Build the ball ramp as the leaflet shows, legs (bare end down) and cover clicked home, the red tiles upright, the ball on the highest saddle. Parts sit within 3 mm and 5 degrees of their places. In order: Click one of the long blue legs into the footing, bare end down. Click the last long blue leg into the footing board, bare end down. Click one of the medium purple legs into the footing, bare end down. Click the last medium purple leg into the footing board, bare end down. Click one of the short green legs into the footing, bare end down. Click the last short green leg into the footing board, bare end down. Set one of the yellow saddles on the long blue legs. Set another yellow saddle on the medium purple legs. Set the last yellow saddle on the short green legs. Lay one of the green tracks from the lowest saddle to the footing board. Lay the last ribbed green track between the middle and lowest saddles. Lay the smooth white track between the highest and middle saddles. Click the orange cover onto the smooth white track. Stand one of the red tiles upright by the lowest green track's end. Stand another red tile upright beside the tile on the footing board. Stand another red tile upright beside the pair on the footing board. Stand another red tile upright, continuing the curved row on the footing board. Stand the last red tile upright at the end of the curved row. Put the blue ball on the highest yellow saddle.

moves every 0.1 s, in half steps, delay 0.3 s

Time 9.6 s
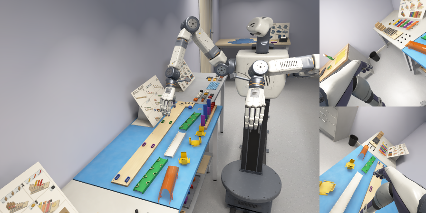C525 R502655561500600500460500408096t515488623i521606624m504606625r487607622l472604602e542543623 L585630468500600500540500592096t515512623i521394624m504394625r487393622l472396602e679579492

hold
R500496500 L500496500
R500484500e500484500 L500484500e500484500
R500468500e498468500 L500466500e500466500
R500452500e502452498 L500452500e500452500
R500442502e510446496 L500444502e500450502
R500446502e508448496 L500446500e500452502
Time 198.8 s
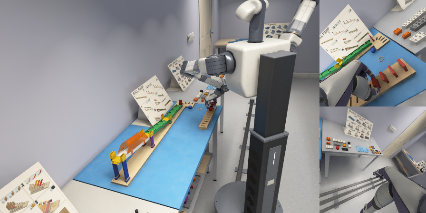C525 R702630678500600500468500595096t515488623i521606624m504606625r487607622l472604602e714518606 L580700651500600500592500460015t515475625i515434626m506456574r490460566l478461559e536610618

L500486500t501490498i502509498m500500497l501500497
L497472500i501509498m500500497r500500497
L492460507500502500500m500500497r500500497l501500497
L485454516500506500500t501491498m500500497r500500497
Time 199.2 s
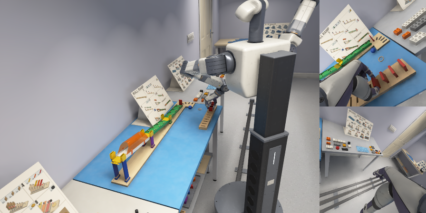C525 R702630678500600500468500595096t515488623i521606624m504606625r487607622l472604602e714518606 L580700651500600500591500460013t515474624i516435625m507456572r490460564l479461558e536610618

L466458535500512500500
L446466554498516499500m500500497r500500497l500500498
L432476569498520499500
L425484579500522500500
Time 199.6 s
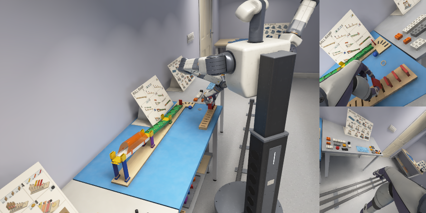C525 R702630678500600500468500595096t515488623i521606624m504606625r487607622l472604602e714518606 L578692653500600500590500457013t515474624i515436626m507456568r490460560l480461555e533605619

L421492581502524501500m500500497r499499498l500499499
L421498581502524501500
L422504579500522500500
L422508579500522500500m500499499r500498499l500499499
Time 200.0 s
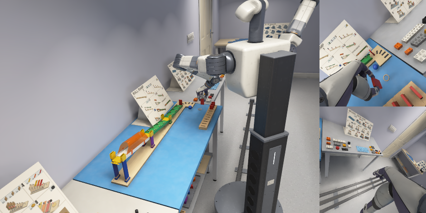C525 R701630678500600500468500595096t515488623i521606624m504606625r487607622l472604602e714518606 L564688667500600499583500445013t515474624i515435626m507456566r491460558l479461553e525597617

L422510579501524498500
L422514579503524500500
L426518574502522501500
L432522569502520501500
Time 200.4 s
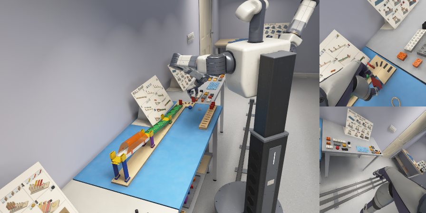C525 R702630678500600500468500595096t515488623i521606624m504606625r487607622l472604602e714518606 L548688683499600499574500432013t515474624i515435626m507455563r490459557l478459552e520595614

L445524556501516498500
L458526541501512498500
L478526526
L493526512502504501500
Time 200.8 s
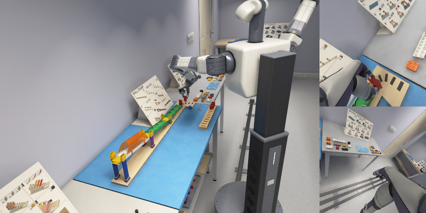C525 R702630678500600500468500595096t515488623i521606624m504606625r487607622l472604602e714518606 L534692697499600499562500422013t515474624i515435626m507455563r490458556l478459551e520599614

L499518502
L501508498
hold
hold
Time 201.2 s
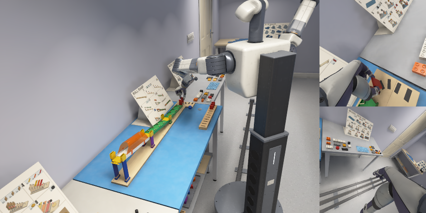C525 R702630678500600500468500595096t515488623i521606624m504606625r487607622l472604602e714518606 L529697702499600499559500419013t515474624i515435626m507455563r490458556l478459551e523604614

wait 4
L500504503501500498500
L499508504
L499510502500500497500
L500508500
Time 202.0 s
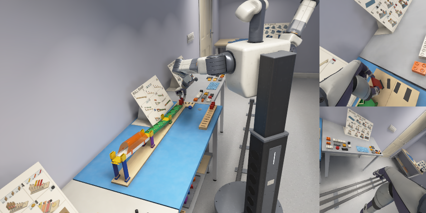C525 R702630678500600500468500595096t515488623i521606624m504606625r487607622l472604602e714518606 L530697702499600500559500419013t515474624i515435626m507455563r490458556l478459551e524605614

L500506500
L500504500
hold
hold
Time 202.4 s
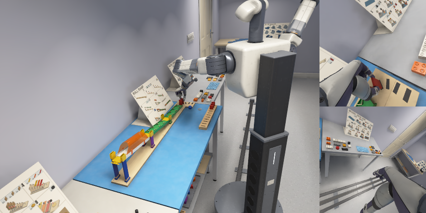C525 R702630678500600500468500595096t515488623i521606624m504606625r487607622l472604602e714518606 L530699702501600500559500419013t515474624i515435626m507455563r490458556l478459551e524606614

Lt500496499i501505499
Lt500501500i500501500
Lt500502500i500498500
L500496500t500504500i500496500
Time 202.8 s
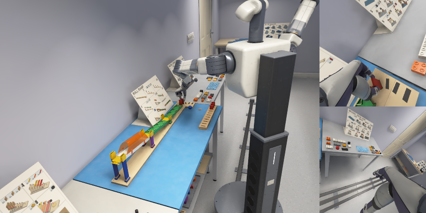C525 R702630678500600500468500595096t515488623i521606624m504606625r487607622l472604602e714518606 L530699702501600500559500419013t515474624i515435626m507455563r490458556l478459551e525607614

L500482500t500508500i500490500m500500502r500501502l500501502
L501466498t500506500m500501507r500503503l500501504
L512456491500498500500t500502500i500495500m500502507r500501506l500501503
L525454481499494502500t500498500i500500499m499501507r500501504l501501505e478466493
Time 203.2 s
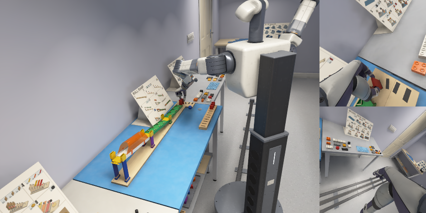C525 R702630678500600500468500595096t515488623i521606624m504606625r487607622l472604602e714518606 L530699702501600500559500419017t515477624i515433626m507455563r490458556l478459551e524607614

L549458462498486503500m499500505r500500503l501501504
L570468445495480506500i500501500r500500502l501501504
L587480433492476507500m500500502r500500502l500500502
L590490428492474507500r500500502
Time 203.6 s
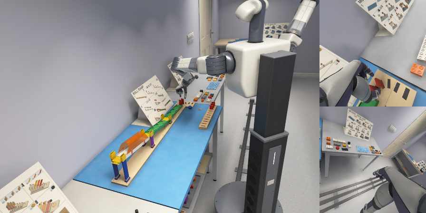C525 R701630678500600500468500595096t515488623i521606624m504606625r487607622l472604602e714518606 L532692701500600500560500420025t515481624i515426626m507457570r490460562l478460555e521601613

L593498428492474507500m500500501r500500502
L593504428492474507500
L594510426491474506500
L594514426492474504500
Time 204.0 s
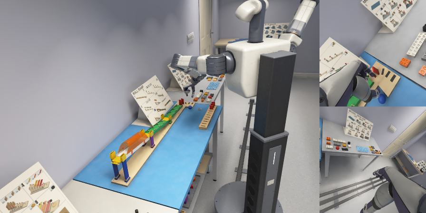C525 R702630678500600500468500595096t515488623i521606624m504606625r487607622l472604602e714518606 L547687688496600497572500430023t515480624i515426626m506457573r490460564l479461559e522596615

L593518428492474504500
L589522429492476504500
L576524440492478504500
L562526452493482502500e546544502
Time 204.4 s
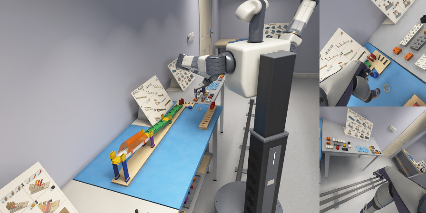C525 R702630678500600500468500595096t515488623i521606624m504606625r487607622l472604602e713518606 L565688673494599491583500444023t515480624i515426626m506457574r490460566l479461559e532599619

L539530469494488501500e528554493
L521534483e512556487
L508536493e507554485
L501532498e504544485
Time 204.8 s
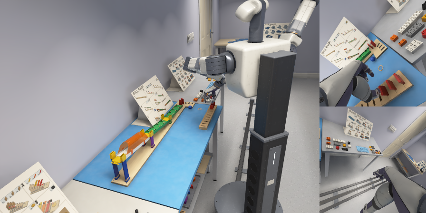C525 R702630678500600500468500595096t515488623i521606624m504606625r487607622l472604602e714518606 L581692661493599486590500457023t515480624i515426626m506457574r490460566l479461559e543606622

L498522499500500500500e503528490
Le499512494
hold
hold
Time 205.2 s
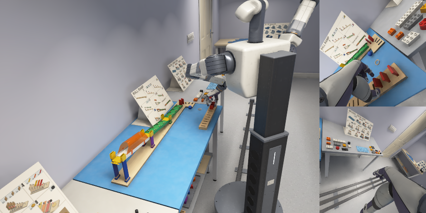C525 R701630678500600500468500595096t515488623i521606624m504606625r487607622l472604602e713518606 L583699659493599484591500460023t515480624i515426626m506457574r490460566l479461559e545616619

hold
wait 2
L502502501t500495500i500506500
L500502503499500502500
Lt500495500i500506500
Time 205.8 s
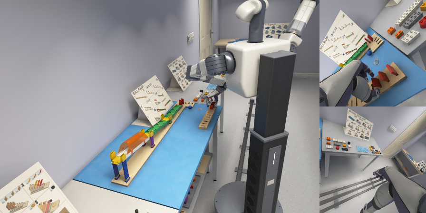C525 R701630678500600500468500595096t515488623i521606624m504606625r487607622l472604602e714518606 L583700658493599484591500460023t515480624i515426626m506457574r490460566l479461559e545618618

Lt500496500i500506500
Lt500496500i500506500
Lt499500500i500502500
Lt500496499i500505498
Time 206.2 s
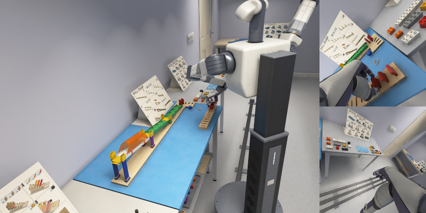C525 R702630678500600500468500595096t515488623i521606624m504606625r487607622l472604602e714518606 L583700659493598484591500459015t515475624i515432626m506457574r490460566l479461559e545618618

Lt501491498i501509497m500500497r500500497l501500497
L500486500
L500468500t501490498i501508498m500500497r500500497
L495442506500504500500m500500497r500500497l501500498
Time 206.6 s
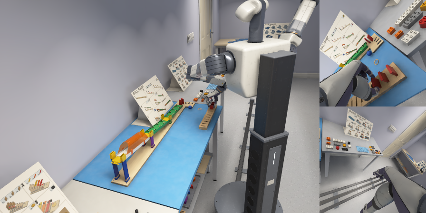C525 R702630678500600500468500595096t515488623i521606624m504606625r487607622l472604602e714518606 L583700659493598484591500460013t515474625i515435625m506457574r490460565l479461559e545618618

L488428513500510500500m500500497l500500498
L471424528500520500500m500500497r500500497l500500498
L457434540500530500500m500500497r500500497l500500498
L446450552500536500500
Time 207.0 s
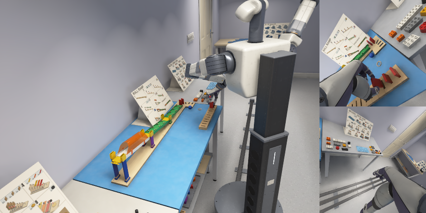C525 R702630678500600500468500595096t515488623i521606624m504606625r487607622l472604602e714518606 L583692660492598484591500458013t515474624i515435625m506456570r490460561l479461556e543614619

L443468555500540500500m500500497r500499498l500499498
L442482556500540500500
L443490555500540500500
L442498556500542500500m500499498r499499499l500499499
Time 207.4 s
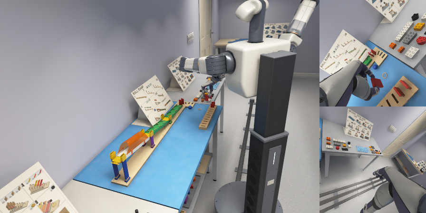C525 R702630678500600500468500595096t515488623i521606624m504606625r487607622l472604602e714518606 L574680668489598486580500440013t515474624i515435625m506456566r491460558l479461553e534603620

L442502556500542500500
L442510556500540500500
L442514556503540500500r500498499l500499499
L442520556503542500500
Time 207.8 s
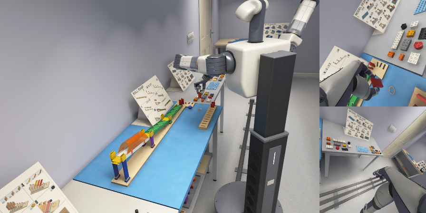C525 R702630678500600500468500595096t515488623i521606624m504606625r487607622l472604602e714518606 L562679679485598489559500419013t515473624i515435625m506456564r490459557l478459552e526597617

L442524554501542498500
L440530555500540500500
L443540555500540500500
L450550550501536498500
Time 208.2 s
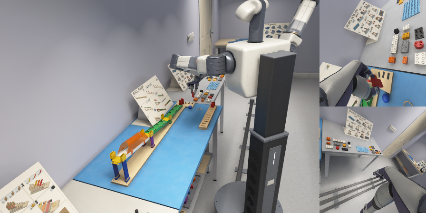C525 R702630678500600500468500595096t515488623i521606624m504606625r487607622l472604602e714518606 L551682691483598494534500406013t515473624i515435625m506455563r490457556l478458551e519596614

L458558541501530498500
L473554525503518500500
L489546512503510500500
L498528503
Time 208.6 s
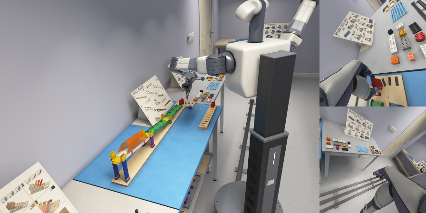C525 R702630678500600500468500595096t515488623i521606624m504606625r487607622l472604602e714518606 L539690702482598498508500400013t515473624i515435625m506455563r490457556l478458551e519600612

hold
hold
hold
hold
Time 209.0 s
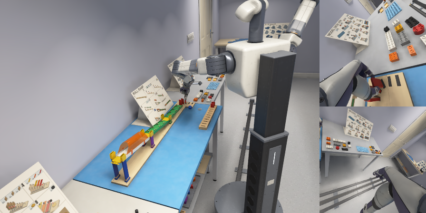C525 R702630678500600500468500595096t515488623i521606624m504606625r487607622l472604602e714518606 L537697704482598500501500400013t515473624i515435625m506455563r490457556l478458551e522607613

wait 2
L500504500497498500500
L500508500497496500500
L503510500
L501510498
L500508500
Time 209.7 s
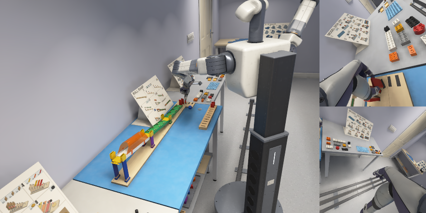C525 R702630678500600500468500595096t515488623i521606624m504606625r487607622l472604602e714518606 L537698704482598499502500400013t515473624i515435625m506455563r490457556l478458551e522607613

hold
L500502500
hold
hold
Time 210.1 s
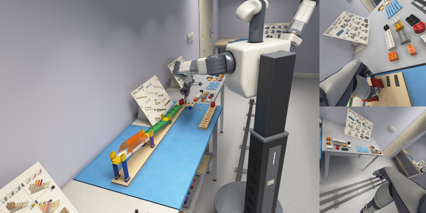C525 R702630678500600500468500595096t515488623i521606624m504606625r487607622l472604602e714518606 L537700704482598499503499400013t515473624i515435625m506455563r490457556l478458551e524608613

hold
Lt500493499i501506499
L500500500t500498500i500502500
Lt500501500i500499500
L500498500t500503500i500497500
L500486500t500505500i500495500
L500472500t500507500i500492500m500501505r500500503l500502504
L506466495500496500500t500505500i500494500m500500506r500501504l500501503
L517470488499488502500m500500506r500502507l501502506
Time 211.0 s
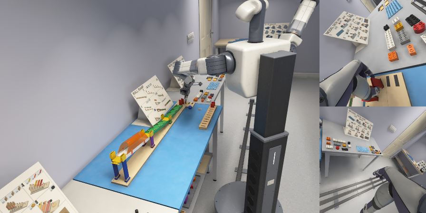C525 R702630678500600500468500595096t515488623i521606624m504606625r487607622l472604602e714518606 L537699704482598499503499400016t515475625i515433626m506455563r490457556l478458551e524608613

L534478475499480504500m500500506l500500503
L547482468499470504500t500499500i500501500m500501505r500500503l500500503
L557488461499464504500r500500502l500500502
L563492457498462506500m500500502r500500502
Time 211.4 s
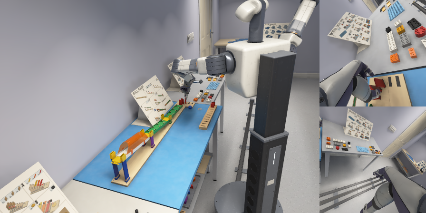C525 R701630678500600500468500595096t515488623i521606624m504606625r487607622l472604602e714518606 L538694703482598498507499400025t515481625i515426626m506456569r490458560l478460555e521604613

L562494454498460506500
L562494454498460506500l501500501
L562498454495460506500r500501501
L565500454495460506500
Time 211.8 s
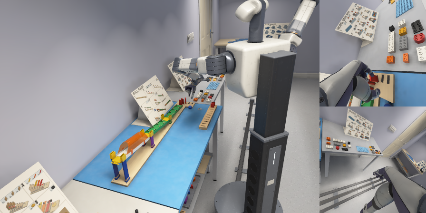C525 R702630678500600500468500595096t515488623i521606624m504606625r487607622l472604602e714518606 L549691695480598493529500404024t515480625i515426626m506457574r490459564l478460558e524602615

L565502454495458506500l500501501
L564502453495458506500
L562504454494460505500e560530510
L561506456495460504500e557550501
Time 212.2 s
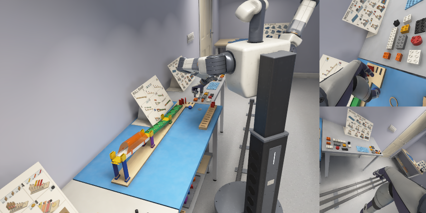C525 R701630678500600500468500595096t515488623i521606624m504606625r487607622l472604602e714518606 L561690686479597486555500416024t515480625i515426626m506457574r490460566l479460559e533604619

L561508456495460504500e556562492
L558510456495462504500e558564489
L552512462495466504500e555554487
L541516469495472504500e551540489
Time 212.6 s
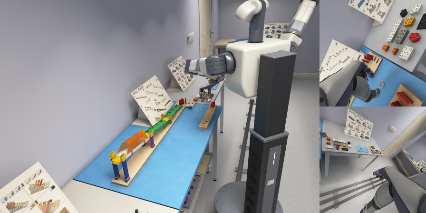C525 R702630678500600500468500595096t515488623i521606624m504606625r487607622l472604602e713518606 L574691676481596477576500435024t515480625i515426626m506457574r490460566l479461560e545610621

L527522481496482502500
L516530489499490502500
L506534495
L501534498
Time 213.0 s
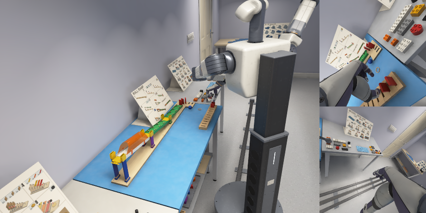C525 R702630678500600500468500595096t515488623i521606624m504606625r487607622l472604602e714518606 L585693668485594470590500455024t515480625i515426626m506457574r490460566l479461560e556621619

L500522500
hold
L500500500
hold
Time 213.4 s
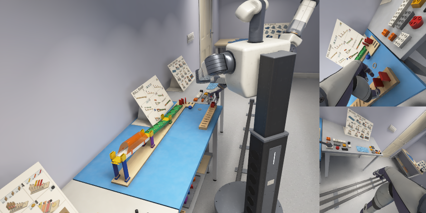C525 R701630678500600500468500595096t515488623i521606624m504606625r487607622l472604602e714518606 L587699667486594469591500460024t515480625i515426626m506457574r490460566l479461560e561624617

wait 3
Lt500494500i500506500
L500502500
Lt500494500i500506500
Lt500495500i500506500
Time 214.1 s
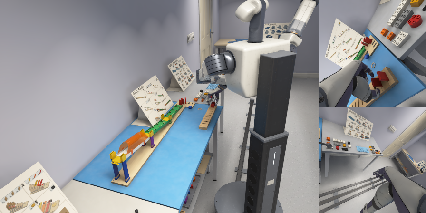C525 R702630678500600500468500595096t515488623i521606624m504606625r487607622l472604602e714518606 L587700667486594469591500459022t515479625i515427626m506457574r490460566l479461560e561625617

Lt500495500i500506500
Lt500498499i500503499
Lt501494498i501507498m500500499r500500499l500500499
L500498500t501491497i501510497m500500497r500500497l501500497
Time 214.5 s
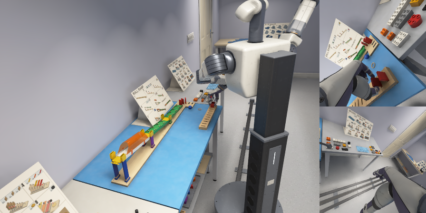C525 R702630678500600500468500595096t515488623i521606624m504606625r487607622l472604602e714518606 L587700667486594469591500459014t515473625i515433626m506457574r490460566l479461560e561625617

L500486500i501509498
L499472502t501491498m500500497r500500497l501499497
L494468505500506497500m500500497r500500497l501499497
L487472510498514499500m500500497r500500497
